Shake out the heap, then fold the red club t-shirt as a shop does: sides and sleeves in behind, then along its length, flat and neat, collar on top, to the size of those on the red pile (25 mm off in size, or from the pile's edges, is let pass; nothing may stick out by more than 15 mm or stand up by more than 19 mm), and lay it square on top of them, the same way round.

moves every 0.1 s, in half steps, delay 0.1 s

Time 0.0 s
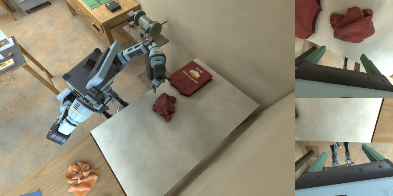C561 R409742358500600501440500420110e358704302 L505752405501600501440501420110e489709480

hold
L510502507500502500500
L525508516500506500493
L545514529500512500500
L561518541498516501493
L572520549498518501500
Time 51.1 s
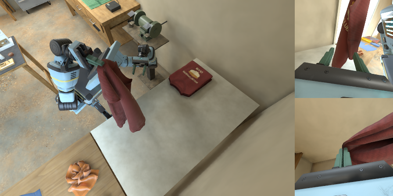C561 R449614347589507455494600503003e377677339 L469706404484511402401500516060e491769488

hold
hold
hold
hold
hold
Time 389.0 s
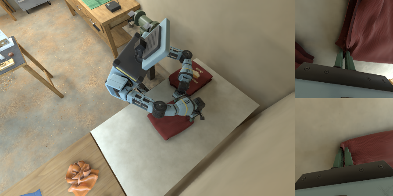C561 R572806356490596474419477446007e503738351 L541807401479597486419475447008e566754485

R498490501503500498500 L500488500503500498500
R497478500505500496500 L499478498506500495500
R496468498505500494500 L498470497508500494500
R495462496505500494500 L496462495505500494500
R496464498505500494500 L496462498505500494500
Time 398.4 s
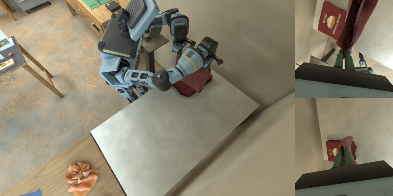C561 R584702406524597503438518424007e508675368 L543703441511598513437517424007e533672507

R500498503500498500500
hold
hold
hold
hold
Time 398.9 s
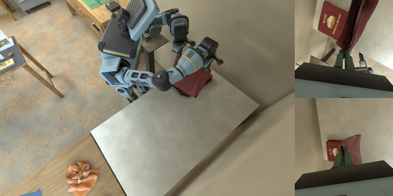C561 R584702406524597504438518424007e508675368 L543703441511598513437517424007e533672507

hold
hold
hold
hold
hold
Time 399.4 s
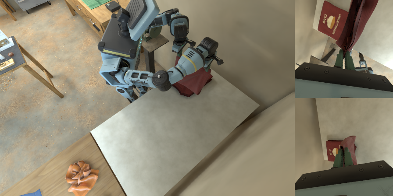C561 R584702406524597504438518424007e508675368 L543703441511598513438517424007e533672507

hold
hold
hold
hold
hold
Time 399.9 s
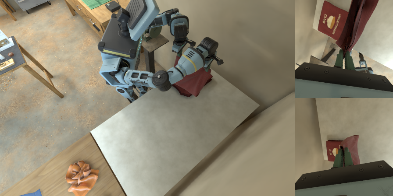C561 R584702406524597504438518424007e508675368 L543703441511598513438517424007e533672507

hold
hold
hold
hold
hold
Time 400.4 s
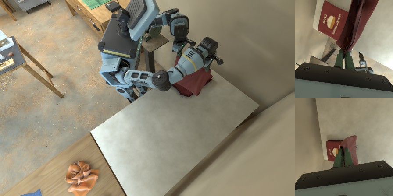C561 R584702406524597504438518424007e508675368 L543703441511598513438517424007e533672507

hold
hold
hold
hold
hold
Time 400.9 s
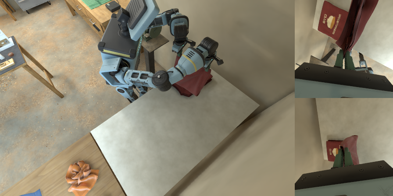C561 R584702406524597504438518424007e508675368 L543703441511598513438517424007e533672507

hold
hold
hold
hold
hold
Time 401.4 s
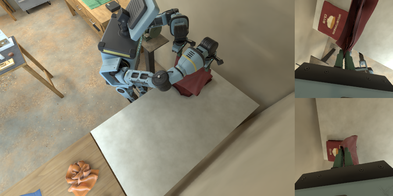C561 R584702406524597504438518424007e508675368 L543703441511598513438517424007e533672507

hold
R503500508503500498500 L504500509503500498500
R509500516506502495500 L512500519505502494500e498484514
R514498525508504491500 L517498530507504490500e495470526
R516498531512504489500 L522498539510504487500e493464530
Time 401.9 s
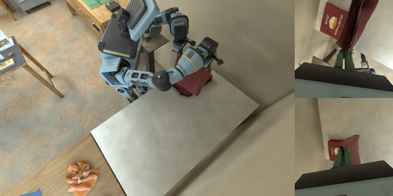C561 R586702409527596507437523426007e509676368 L545703445516597516437523426007e532669510

R517498535513504488500 L524498542512506486500e490462530
R518500534516504488500 L524498542512506486500e489464531
R521496534515504486500 L526496541512506486500e486462528
R520500533513506488500 L526500541513504488500e485464524
R521500534514506489500 L526500541513504488500e484464525
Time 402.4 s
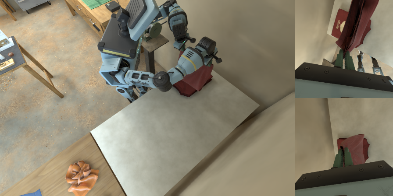C561 R592702420539590518437541433007e510679368 L553702457530591527437540433007e529660519

R523494533515504486500 L526494538512506486500e482466523
R521498532513504488500 L526496538512506486500e481466524
R521496532512504489500 L526496538510504487500e480466523
R523502533510504490500 L526500538509504488500e481472522
R524494532512504489500 L528496537508504487500e486480525
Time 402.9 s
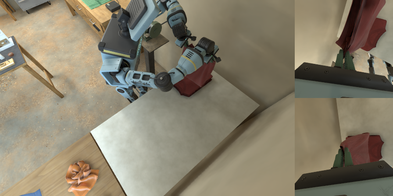C561 R597701427548584525439553441007e511681371 L559702466542585533439553440007e525651525

R524500532510502490500 L528500537509504488500e495494524
R526512531508502491500 L528508537508504491500e502504523
R526492531509504488500 L529494535509506488500
R521500532510504490500 L528502537509504488500
R523504533510502490500 L528504537507504490500
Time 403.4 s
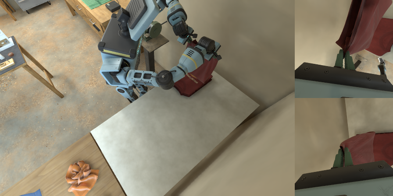C561 R604702436556577531443563447007e513684375 L567702476551577537443563447007e524650532

R524500532509502488500 L529502535507504490500
R524502532510504490500 L529502535509504488500
R524502532510504490500 L527502535509504488500
R524502532509502488500 L527502535509504488500
R524502532509502488500 L529502535507504490500e495498524
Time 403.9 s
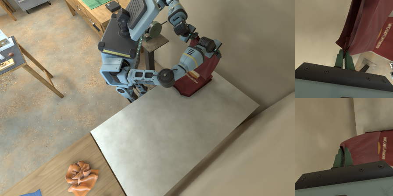C561 R611702445564568535448572454007e516686381 L575703486560569540448572455007e524651538

R524502532510504490500 L529502535507504490500
R524502532510504490500 L528502534507504490500
R526498531509502488500 L528500534509504488500
R526504531508502491500 L528504534507504490500
R527506530507502492500 L530506533507502490500
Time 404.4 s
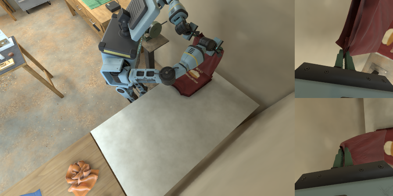C561 R618703453571559538453580462007e518690388 L583704495568560542453580462007e523652545

R529502531507502490500 L530506533507502490500
R530504530507502490500 L530506530508502491500
R530506527507502490500 L532506529508502491500
R530506527508502491500 L533506530506502491500
R530506527508502491500 L531506531506502491500
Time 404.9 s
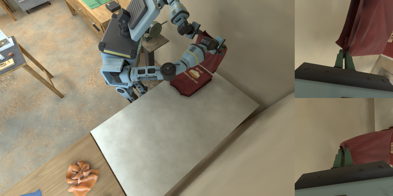C561 R626705461576551541460586468007e519692399 L592706504574551544460586468007e524655549

R525502524507500492500 L525502524506502491500
R516500515505500494500 L518502517505502494500
R508500507 L509500508
hold
hold
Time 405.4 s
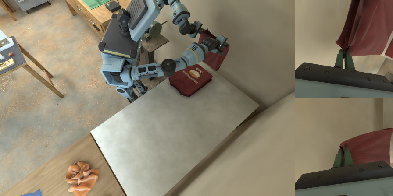C561 R630706465578546542463588471007e519693406 L596706508576547545463588471007e524657551

hold
hold
hold
hold
hold
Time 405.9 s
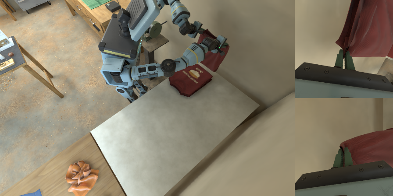C561 R630706465578546542463588471007e519693405 L596706508576547545463588471007e524657551

hold
hold
hold
hold
hold
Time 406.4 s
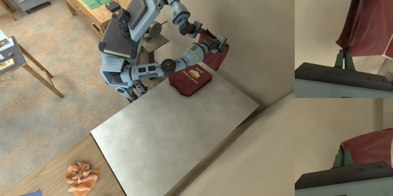C561 R630706465578546542463588471007e519693405 L596706508576547545463588471007e524657551

hold
hold
hold
hold
R504504502 L502506503
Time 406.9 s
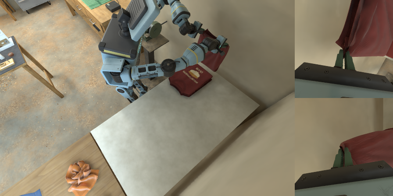C561 R630706465578546542463588471007e519693405 L596706508576547545463588471007e524657551

R508512504e495500524 L506514505
R510522507 L510522507
R510526510 L510528507
R509536506500502500500 L506538505
R508530504 L504532502499500498500
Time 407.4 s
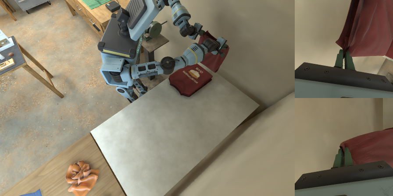C561 R632712467578547542463588471007e519695412 L598713509576547545463588471007e526660551

R501530502 L500530500
R497536500 L497534500
R496534495 L496534498
R494534495 L494532495
R489528488500500500500 L487526490
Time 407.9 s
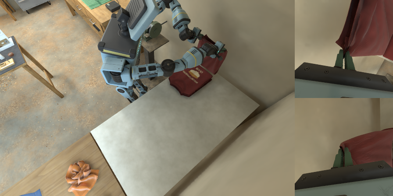C561 R631722466578546541463588471007e519700409 L597723509576547544463588471007e529664550

R482524486 L481524484
R478522481 L478520481
R476520481 L478518481
R476520481 L478518481
R477522482 L478520481
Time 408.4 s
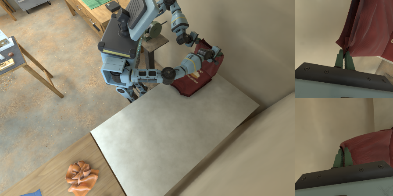C561 R626727461579546541463588471007e519705395 L592728504577547544463588470007e531667546

R478522484 L478520484
R478522484 L479522486
R480522483 L480524483
R480522483498500501500 L480522483
R480524483 L480520483e506502481
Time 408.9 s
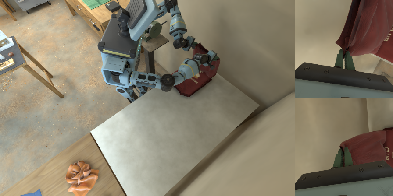C561 R620733457578547541463588471007e517709385 L586734500577547544463588470007e533670542

R481524484 L481522484501500502500
R481522484 L481522484
R480520483 L480524483498500501500
R478524484500500503500 L480524483
R480524483 L481522484
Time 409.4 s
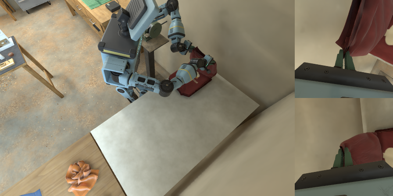C561 R614739452578548540462588470007e514713377 L581740495576548544462587470007e535673537

R481522484 L481522484
R481524484 L480522483
R480522483 L480522483
R478522484500498500500 L480522483
R480522483 L481524484500500503500
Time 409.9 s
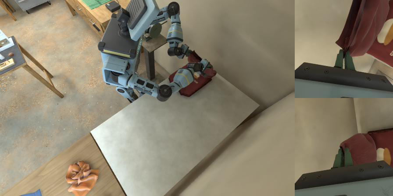C561 R609746448578548541462587470007e510718371 L575746491576548544462587470007e537677531

R481522484 L481522484
R481524484498500501500 L481522484
R479524486 L480524483
R478524484 L480524483e504514475
R481522484 L481522484e502512476
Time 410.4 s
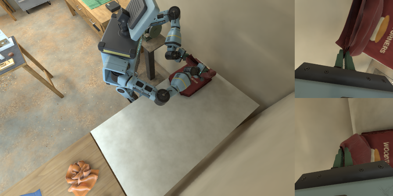C561 R603752444577549540461587469007e507722365 L569753486575549543461587469007e538682526

R485516486 L485516486
R488512491501500502500 L490512493
L495508496
R500502500 L499502498
hold
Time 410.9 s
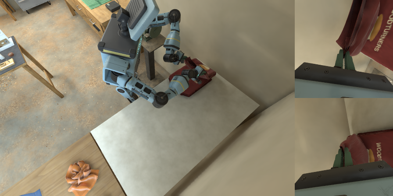C561 R601755441577550540460586469007e505724363 L567756484575549544461587469007e538684523

hold
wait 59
R496494498 L496494498
R491490494 L494490495
R488484491 L488484491
R486482488 L484482489500500500500
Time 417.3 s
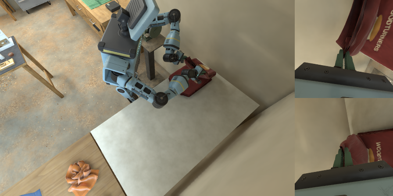C561 R599753441577550540460586469007e504723361 L566754483575549543461587469007e538683522

R483480488 L483480488e496480488
R482482486 L485482486e494474482
R481484484 L484484485e494476479
R481486484 L481484484e493478478
R481488484 L481486484e492478476
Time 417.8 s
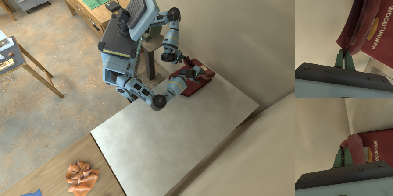C561 R594749437577550540460586469007e501721355 L561749479575550543461587469007e536677517

R481486484 L480486483e491478474
R480492483 L478490484e491480474
R479492486 L481490484e491482474
R483492488 L485494486e490482477
R488496491 L487496490e491486482
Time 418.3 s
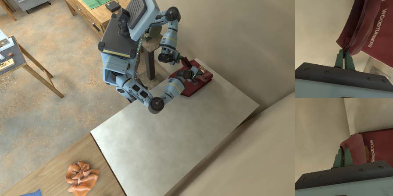C561 R589746433577550540460587469007e497720350 L556746475575550543461587469007e534672511

R495498494 Le494490489
hold
hold
hold
hold
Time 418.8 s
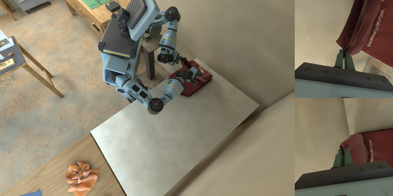C561 R588746432577550540460587469007e496720349 L555746475575550543461587469007e533671509

hold
R498500501
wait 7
R504496502 L504496502
R509492508 L509494508
R515488514500500497500 L515490514
R519486516 L519486516
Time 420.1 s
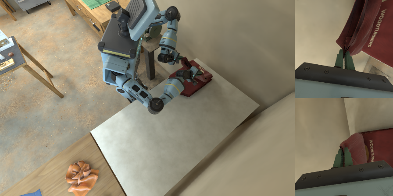C561 R590744434577549540461587469007e498719351 L557745476575550543461587469007e533670512

R521484514 L520484517
R522484516 L520484517
R522484516 L519486516
R520484517 L520484517
R519482516502500499500 L520484517
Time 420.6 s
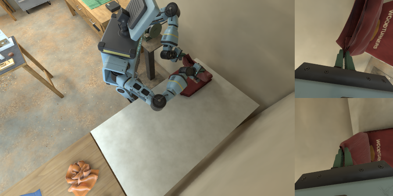C561 R595740438577549540461587469007e503717356 L562741480575550543461587469007e533667518

R519484516 L518484517500500497500
R520484517 L518484517
R520482517 L519484516502500499500
R521480514 L519482516
R519482516502500499500 L519482516e493484518
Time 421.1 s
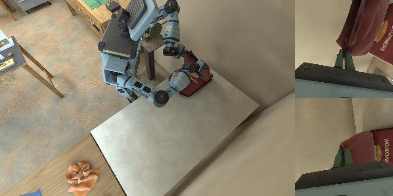C561 R601736442577549541461587469007e507714362 L567737485576549544461587470007e532664524

R519482516 L520482517e492484516
R519482516500500497500 L519482516
R519482516 L519482516
R519482516502500499500 L518482517502500499500
R519478516 L518482517
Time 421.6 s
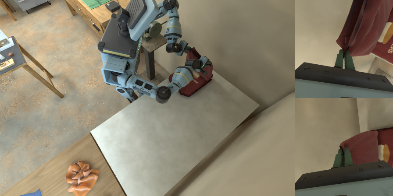C561 R607731447578548541462588470007e510711368 L573731490576548544462587470007e530660529

R519478516503500498500 L519480516500500497500
R519480516 L519480516
R519482516 L519480516502500499500
R519478516500500497500 L518480514502500499500
R518478514 L516480515
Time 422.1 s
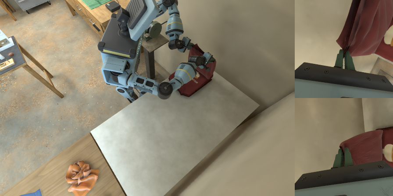C561 R612725451578546542463588471007e513708374 L579726494576547544463588471007e529658534

R518480514 L518480517500500497500
R518480514502502499500 L518480517
R518478517 L518480514502500499500
R519478516502500499500 L518480514502500499500
R518478514 L518478514e490486510
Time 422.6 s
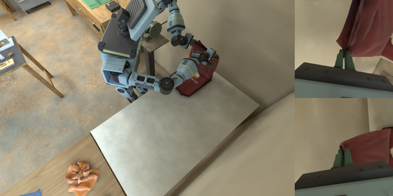C561 R616720455579546542464589471007e516704381 L583721497577546545464589471007e527656539

R518478514502500496500 L516478515500500497500
R515476514 L515478514502500496500
R515476514 L515476514
R515474514503500498500 L515476514
R517476512502500496500 L515476514503500498500
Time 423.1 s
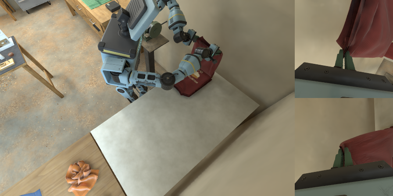C561 R621714459579544542465590472007e518701387 L588715501577544545465589472007e525653542

R518478514502500496500 L518478514e498502517
R519480516 L519482516502500496500e504516525
R520490517503500498500 L522490519502500496500e504516522
R523490520504500495500 L523492520502500496500
R524502519 L523502520503500498500
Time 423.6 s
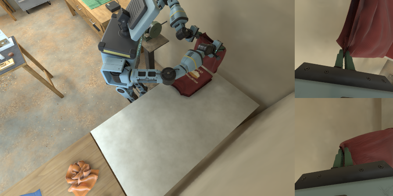C561 R626709463580541543468591474007e519698396 L593710506578541546467591474007e525656547

R524500519502500496500 L522502519504500495500e506518515
R526494521505500494500 L523498520504500495500e507524522
R523502520505502494500 L523502520504500495500e508524517
R515508514 L515510514
R506526505 L506526505
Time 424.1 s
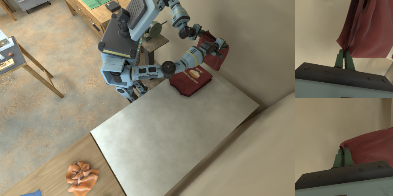C561 R633711469582537544471593477007e519698409 L600712511580537547471593476007e527661551

R504524499 L502524499
R502516499 L499516498
R500508500
hold
L500500500
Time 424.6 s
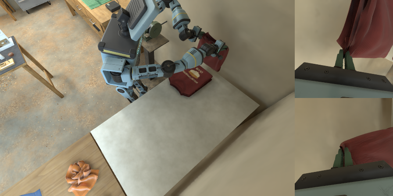C561 R633715468582537544471593477007e519700410 L600716511580537547471593476007e528663550

hold
hold
hold
hold
hold
